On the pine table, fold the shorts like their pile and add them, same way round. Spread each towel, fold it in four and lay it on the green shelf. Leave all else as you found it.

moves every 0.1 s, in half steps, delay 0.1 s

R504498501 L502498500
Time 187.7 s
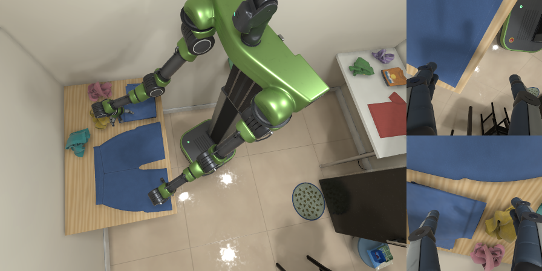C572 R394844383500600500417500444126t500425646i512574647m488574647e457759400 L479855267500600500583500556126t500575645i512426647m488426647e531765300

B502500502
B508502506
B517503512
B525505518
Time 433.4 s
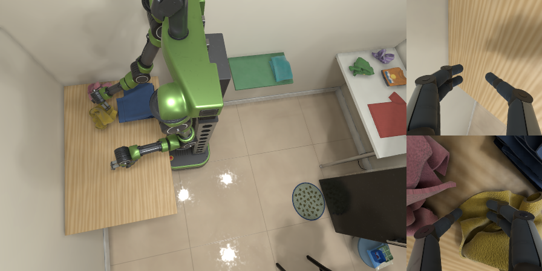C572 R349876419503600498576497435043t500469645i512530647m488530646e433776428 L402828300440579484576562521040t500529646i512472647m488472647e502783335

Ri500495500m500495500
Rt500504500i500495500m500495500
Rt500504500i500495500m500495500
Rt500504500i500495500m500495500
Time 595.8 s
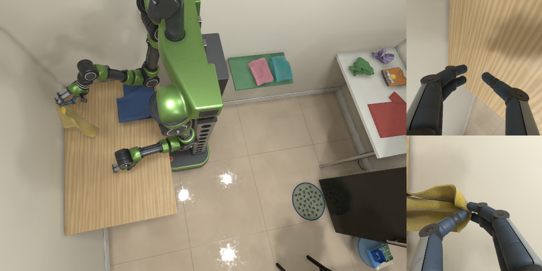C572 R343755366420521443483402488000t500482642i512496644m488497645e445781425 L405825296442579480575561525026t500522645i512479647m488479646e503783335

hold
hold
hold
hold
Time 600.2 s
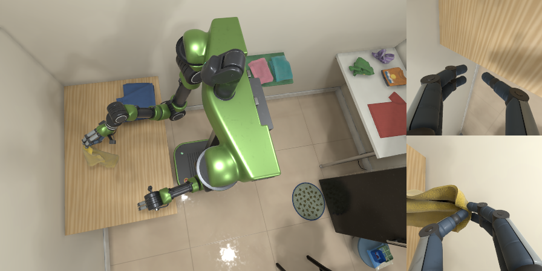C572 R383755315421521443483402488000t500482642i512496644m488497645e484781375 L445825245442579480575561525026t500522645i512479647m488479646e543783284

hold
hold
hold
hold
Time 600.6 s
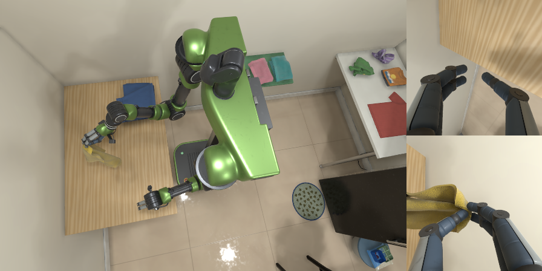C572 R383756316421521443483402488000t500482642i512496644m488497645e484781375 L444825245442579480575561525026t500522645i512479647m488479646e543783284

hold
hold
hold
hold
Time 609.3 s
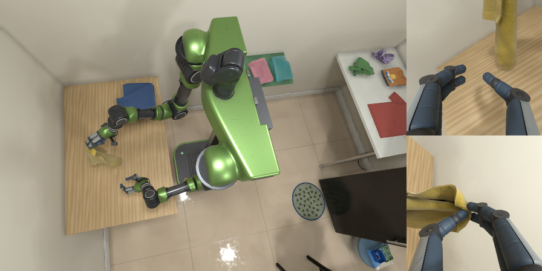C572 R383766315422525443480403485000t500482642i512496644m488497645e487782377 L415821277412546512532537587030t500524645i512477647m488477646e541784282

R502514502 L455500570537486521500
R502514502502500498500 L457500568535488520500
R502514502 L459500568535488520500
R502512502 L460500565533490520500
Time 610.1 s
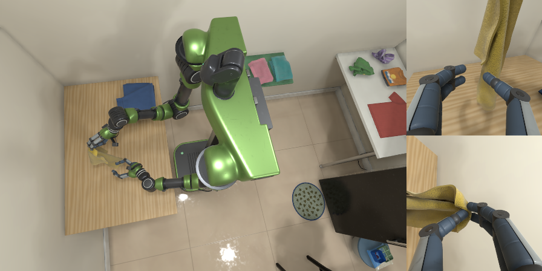C572 R383770316422527444478404484000t500481642i512496644m488497645e489783377 L402821297403522513515508599030t500524645i512477647m488477646e536784278

hold
R504498499 L502498502
hold
hold
hold
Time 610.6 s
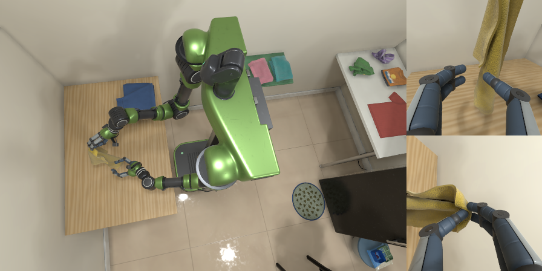C572 R383771315422527444478404484000t500481642i512496644m488497645e489783377 L400821298403520512513505599030t500524645i512477647m488477646e535784278

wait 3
L496494509500504498500
L487490517500506498500
L478486523500508498500
L474488524499510496500
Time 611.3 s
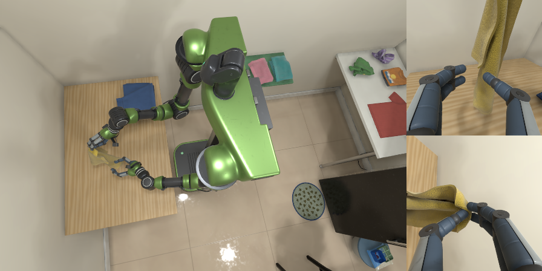C572 R383771315422527444478404484000t500481642i512496644m488497645e489783377 L400820299403520513515505599030t500524645i512477647m488477646e534784278

L471488520499510496500
L469490517499512496500
L467492511499510496500
L466494503499510496500
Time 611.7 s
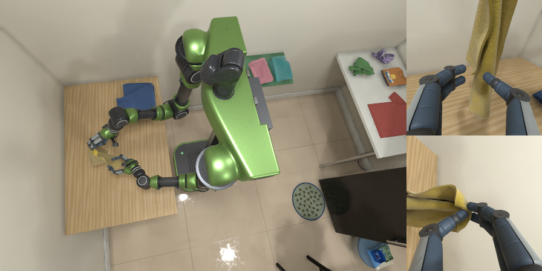C572 R383771315422527444478404484000t500481642i512496644m488497645e489783377 L396819303404522518519505598030t500524645i512477647m488477646e529785278

L465496499
L464498495
L464498493
L465498491
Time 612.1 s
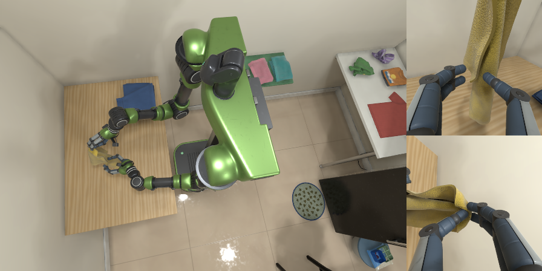C572 R383771315422527444478404484000t500481642i512496644m488497645e489783377 L389818303406524522524505597030t500524645i512477647m488477646e522785277

L469498490
L474500491
L482498493
hold
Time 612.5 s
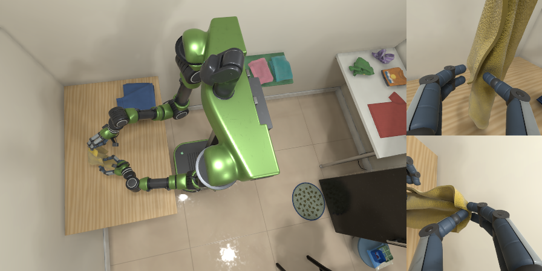C572 R383771315422527444478404484000t500481642i512496644m488497645e489783377 L384818302406524523524505597030t500524645i512477647m488477646e516784277

hold
hold
hold
hold
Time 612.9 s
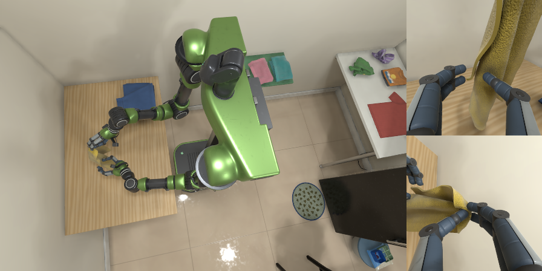C572 R383771315422527444478404484000t500481642i512496644m488497645e489783377 L382818301406524522524505597030t500524645i512477647m488477646e515784277

hold
hold
hold
hold
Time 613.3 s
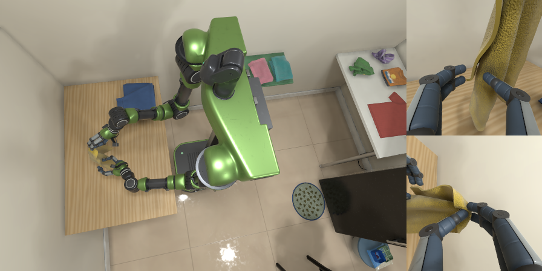C572 R383771315422527444478404484000t500481642i512496644m488497645e489783377 L382818301406524522524505597030t500524645i512477647m488477646e515784277

hold
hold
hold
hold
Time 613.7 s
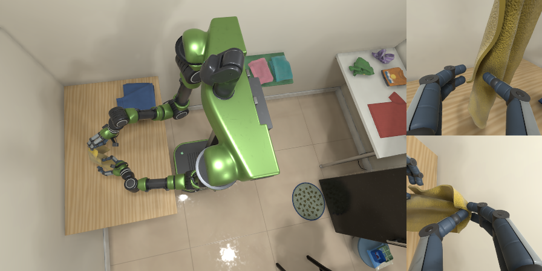C572 R383771315422527444478404484000t500481642i512496644m488497645e489783377 L382818301406524522524505597030t500524645i512477647m488477646e515784277

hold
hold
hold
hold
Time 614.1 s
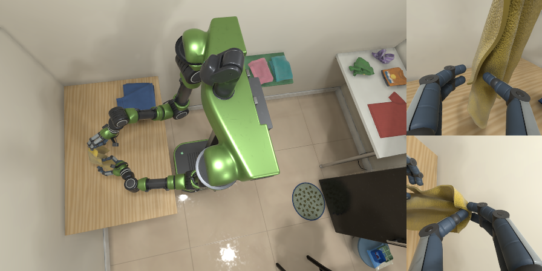C572 R383771315422527444478404484000t500481642i512496644m488497645e489783377 L382818301406524522524505597030t500524645i512477647m488477646e515784277

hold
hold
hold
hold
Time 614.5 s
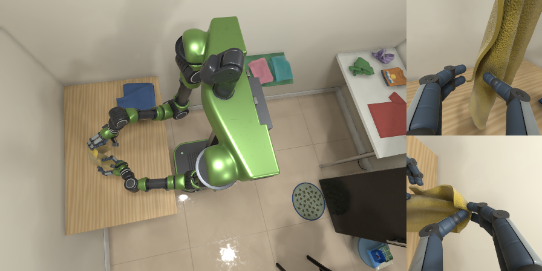C572 R383771315422527444478404484000t500481642i512496644m488497645e489783377 L382818301406524522524505597030t500524645i512477647m488477646e515784277

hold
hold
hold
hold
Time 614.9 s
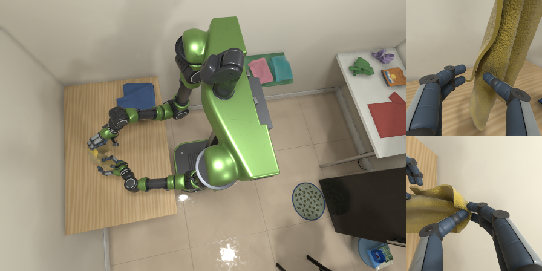C572 R383771315422527444478404484000t500481642i512496644m488497645e489783377 L382818301406524522524505597030t500524645i512477647m488477646e515784277

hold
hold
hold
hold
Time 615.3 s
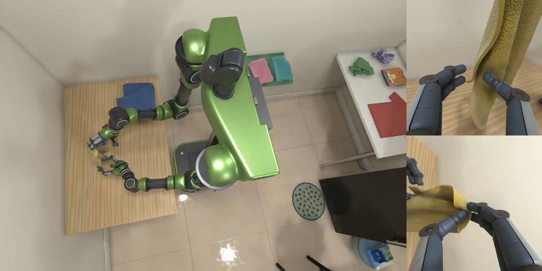C572 R383771315422527444478404484000t500481642i512496644m488497645e489783377 L382818301406524522524505597030t500524645i512477647m488477646e515784277

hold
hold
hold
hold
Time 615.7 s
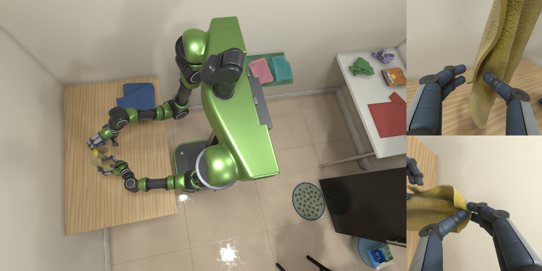C572 R383771315422527444478404484000t500481642i512496644m488497645e489783377 L382818301406524522524505597030t500524645i512477647m488477646e515784277

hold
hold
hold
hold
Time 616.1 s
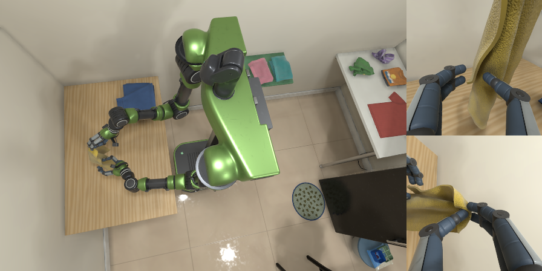C572 R383771315422527444478404484000t500481642i512496644m488497645e489783377 L382818301406524522524505597030t500524645i512477647m488477646e515784277

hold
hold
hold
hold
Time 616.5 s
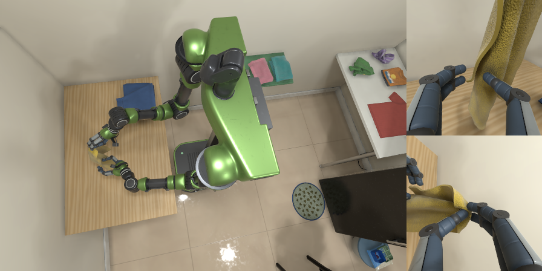C572 R383771315422527444478404484000t500481642i512496644m488497645e489783377 L382818301406524522524505597030t500524645i512477647m488477646e515784277

L502494500
L502488498
L501484496
L501480496
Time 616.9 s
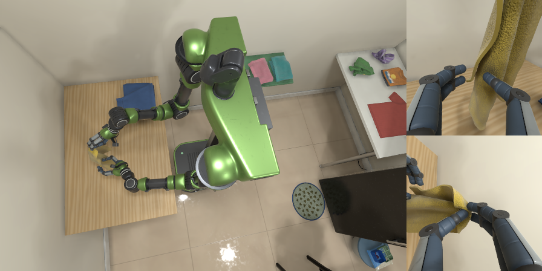C572 R383771315422527444478404484000t500481642i512496644m488497645e489783377 L382818301406524522524505597030t500524645i512477647m488477646e515784277

L503478495
L503478495
L503478495
L502482498
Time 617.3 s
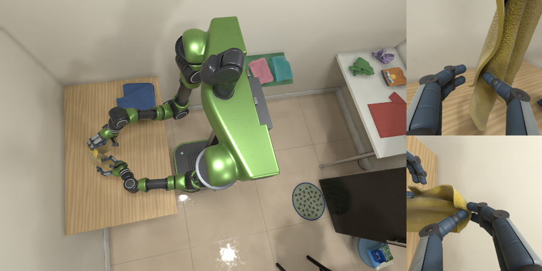C572 R383771315422527444478404484000t500481642i512496644m488497645e489783377 L382815300406524522524505597030t500524645i512477647m488477646e515784277

L502486498
hold
hold
hold
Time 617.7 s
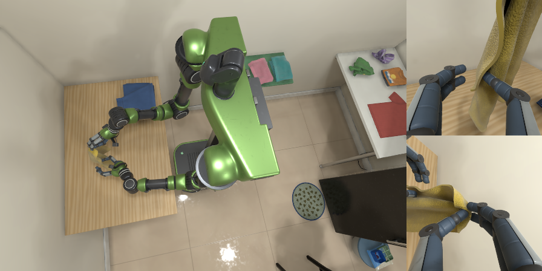C572 R383771315422527444478404484000t500481642i512496644m488497645e489783377 L382813300406524522524505597030t500524645i512477647m488477646e516784277

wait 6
L502504500
L502512498
L502518498
L501520496
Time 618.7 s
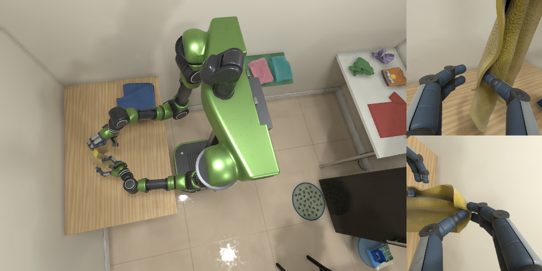C572 R383771315422527444478404484000t500481642i512496644m488497645e489783377 L382814299406524522524505597030t500524645i512477647m488477646e516784277

L501520496
L501518496
L502512498
L502506500
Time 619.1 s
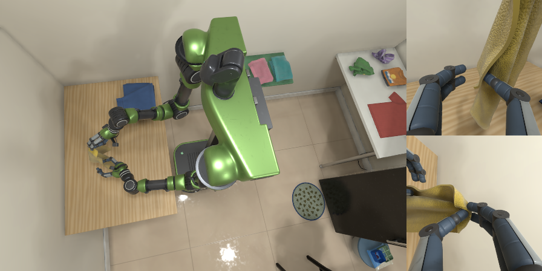C572 R383771315422527444478404484000t500481642i512496644m488497645e489783377 L382817299406524522524505597030t500524645i512477647m488477646e515784277

hold
hold
hold
hold
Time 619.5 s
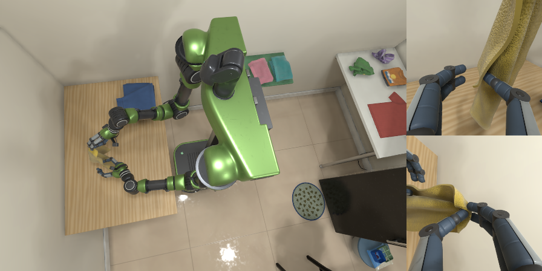C572 R383771315422527444478404484000t500481642i512496644m488497645e489783377 L382818299406524522524505597030t500524645i512477647m488477646e514784277

hold
hold
hold
hold
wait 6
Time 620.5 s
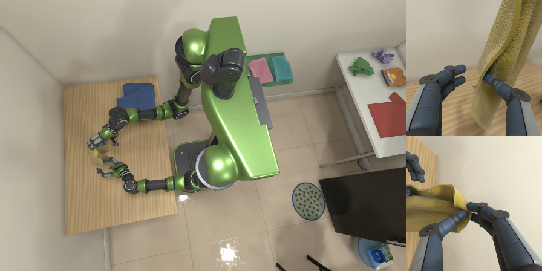C572 R383771315422527444478404484000t500481642i512496644m488497645e489783377 L382818299406524522524505597030t500524645i512477647m488477646e514784277

hold
hold
hold
hold
hold
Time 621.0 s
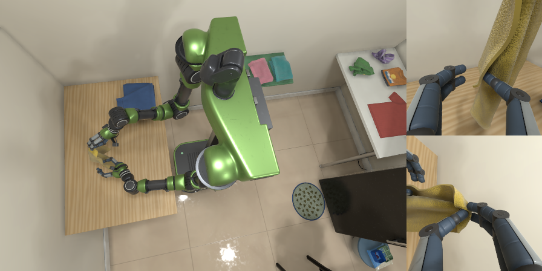C572 R383771315422527444478404484000t500481642i512496644m488497645e489783377 L382818299406524522524505597030t500524645i512477647m488477646e514784277

hold
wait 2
Lt500496500i500505500m500504500
Lm500505500
L503500504t500496500i500505500
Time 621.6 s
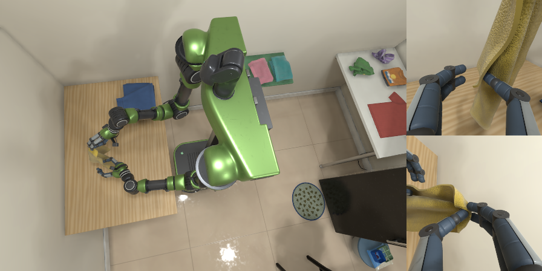C572 R383771315422527444478404484000t500481642i512496644m488497645e489783377 L382818299406524522524505597029t500524645i512478647m488477646e514784277

Lt500496500i500505500m500505500
Lt500496500i500505500m500505500
Lt500496500i500505500m500505500
L502498500t500496500i500506500m500505500
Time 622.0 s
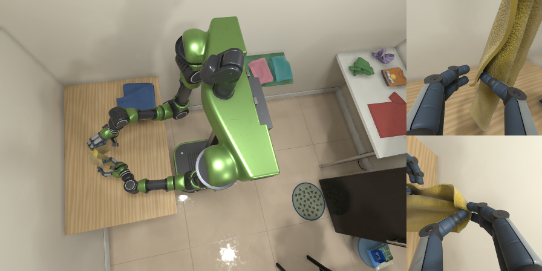C572 R383771315422527444478404484000t500481642i512496644m488497645e489783377 L382818299406524522524505597017t500518645i512484647m488483647e514784277

Lt500496500i500506500m500505500
Lt500496500i500506500m500505500
Lt500496500i500506500m500505500
Lt500496500i500506500m500505500
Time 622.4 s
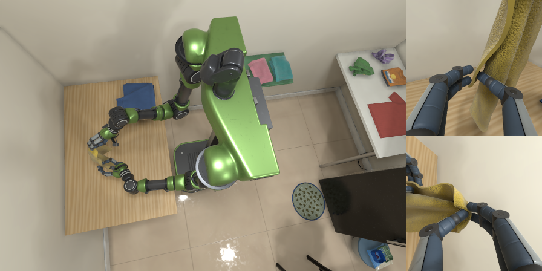C572 R383771315422527444478404484000t500481642i512496644m488497645e489783377 L382818299406524522524505597007t500514645i512491647m488489647e514784277

Lt500496500i500506499m500505500
Lt500495500i500507499m500506500
Lt500499499m500506499
Lt500499499m500508499
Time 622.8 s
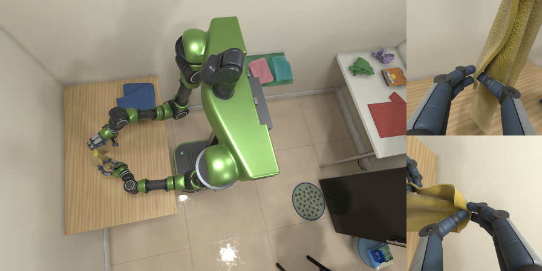C572 R383771315422527444478404484000t500481642i512496644m488497645e489783377 L382818299406524522524505597002t500512646i512494648m488492648e514784277

Lt500485493i500512494m500512494
Lt500473486i500520489m500519489
Lt500465478i500527483m500525484
Lt500466479
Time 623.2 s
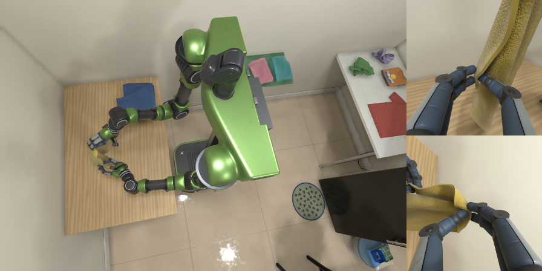C572 R383771315422527444478404484000t500481642i512496644m488497645e489783377 L382818299406524522524505597000t500513646i512495648m488495647e514784277

L502498502
L503498504
hold
L503500504
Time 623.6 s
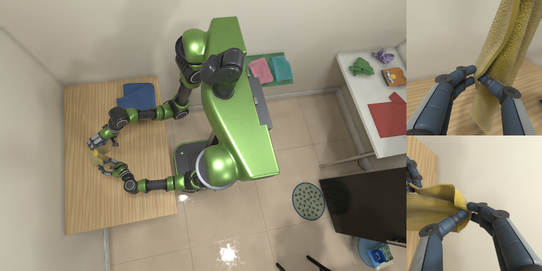C572 R383771315422527444478404484000t500481642i512496644m488497645e489783377 L382818299406524522524505597000t500512646i512495648m488496647e514784277

L503500504
L501500506
hold
L501498504
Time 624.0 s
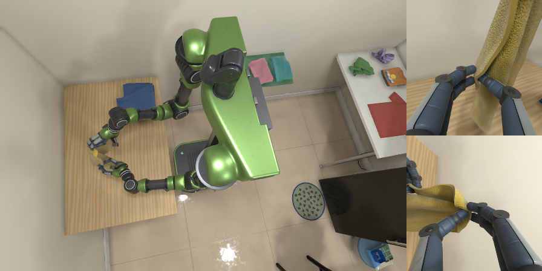C572 R383771315422527444478404484000t500481642i512496644m488497645e489783377 L382818299406524522524505597000t500512646i512495648m488496647e515784277

L503498504
L503498504
hold
hold
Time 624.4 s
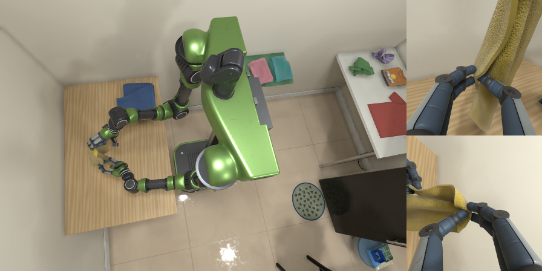C572 R383771315422527444478404484000t500481642i512496644m488497645e489783377 L382818300406524522524505597000t500512646i512495648m488496647e515784277

hold
hold
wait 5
R500500502 L502494487490504502500
R498500502500498500500 L503488473481508506500
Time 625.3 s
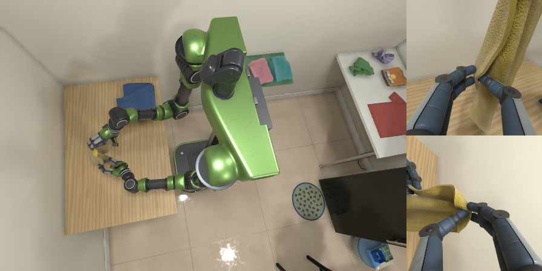C572 R383771315422527444478404484000t500481642i512496644m488497645e489783377 L382818300406524522524505597000t500512646i512495648m488496647e515784277

R495502505 L500482459471512508500
R493502505 L501480455467514509500
R493502505500496500500 L499478453465514509500
R493502506 L497474456463514509500
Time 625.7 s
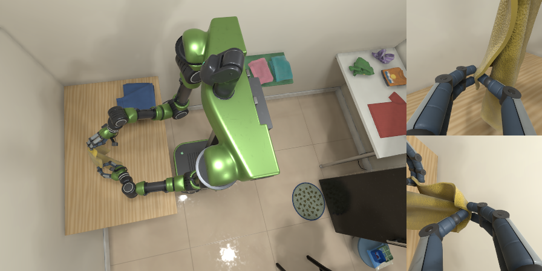C572 R382771316423527443478404484000t500481642i512496644m488497645e488782377 L382816295406524525529518594000t500512646i512495648m488496647e514784276

R491502508500496500500 L495472456462516512500
R490504510500496500500 L494468460460516512500i500526484
R490504510500496500500 L493466463459518510500
R488504511500496500500 L489462467459518510500t500469481
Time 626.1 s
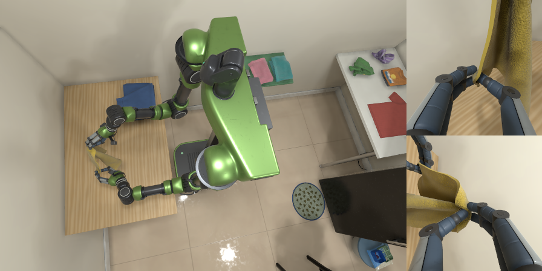C572 R380772317424528441478404483000t500481642i512496644m488497645e487782378 L381811287407523528536541584000t500510645i512496647m488496646e511783275

R486502511500496500500 L486458470457518511500
R484504513 L485454475456518513500
R482504514 L483450477456518513500
R483504516502498500500 L481444477456518513500
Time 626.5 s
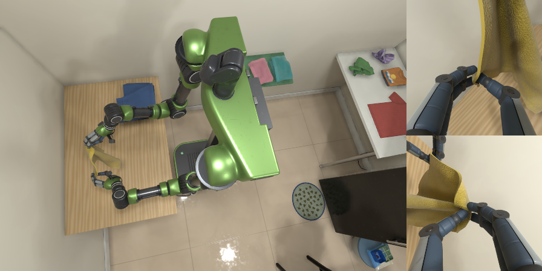C572 R377773319425528439478404483000t500481642i512496644m488497645e486782378 L379805283409525532540562568000t500509645i512497647m488496646e507783273

R481504518502498500500 L477440478454518513500m500524486
R479506518502496498500 L476438480453518511500i500525485
R480506520 L474436483453520511500
R480506522 L473436487453520511500
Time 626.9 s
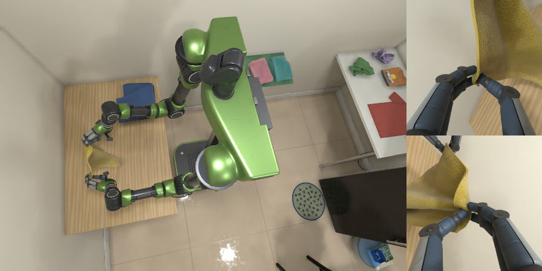C572 R374774321427529439478404481000t500481642i512496644m488497645e484781378 L375796279410527535541579546000t500509645i512497647m488497646e502781272

R482506524500502500500 L470436492456522513500
R485506526502506500500 L465436499458526515500
R485504527502510500500 L459432508460530514500
R486504529502512498500 L455430517462532514500
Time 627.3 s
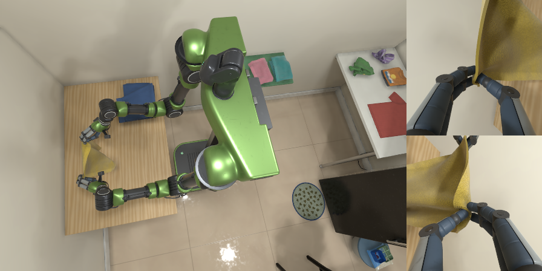C572 R371775325426529439477404481000t500481642i512496644m488497645e482781378 L369786278413529539539590520000t500509644i512498647m488497646e494778270

R486504531500514498500 L450432526464532513500
R486504533500514498500 L452440534466532513500
R491504536500516498500 L455454542468532513500
R493504538502518500500 L460468545472532512500
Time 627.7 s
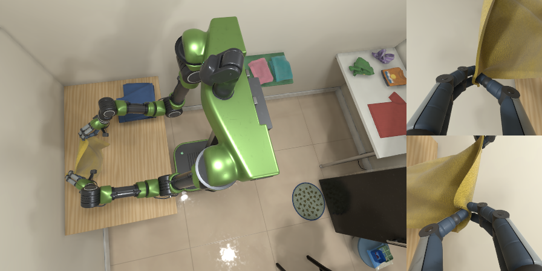C572 R368776330422530445475405483000t500481642i512496644m488497645e481781379 L361776282419532549534594495000t500509644i512498646m488497646e482773270

R500502539502522498500 L465480548479532508500
R504502540502528498500 L469488551489532504500
R511500543502530498500 L472494555494532501500
R517502545502532498500 L473498558498532500500
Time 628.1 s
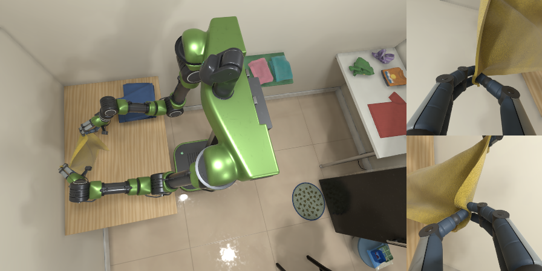C572 R367777336417532454472405485000t500481642i512495644m488497645e483781380 L356773289425534557527594480000t500509644i512498646m488497646e473768271

R522502547502530498500 L474498562500532500500
R526500548502530498500 L476500564500530500500
R528500549502528498500 L479500566500528500500
R528500545500526498500 L482500563500526500500
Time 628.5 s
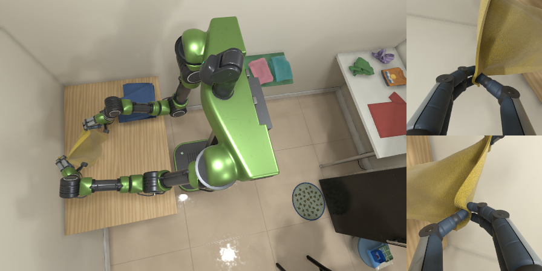C572 R370777344411533470468406489000t500481642i512495644m488497645e487782380 L351773300438535571523594474000t500509644i512498646m488497646e466762272

R521500534500520498500 L489498545
L495498526500510500500
R506498507
hold
